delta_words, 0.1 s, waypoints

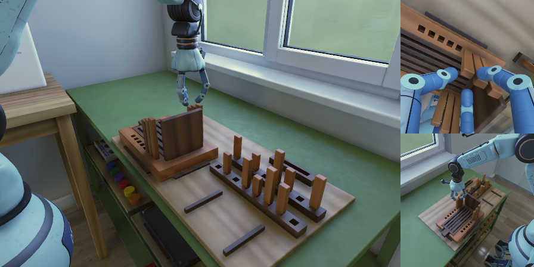R -38 284 750, 0 100 -2, 56 -2 -83, 31, tips 0 -24 146, 21 12 147, -21 12 147. Base. Camera 466, -1 47 88, 100 2 0

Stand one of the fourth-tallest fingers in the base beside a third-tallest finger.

R right 15 up 26 near 16 tipaway 0 open 1t500501499i500500500m499500499 B499500500
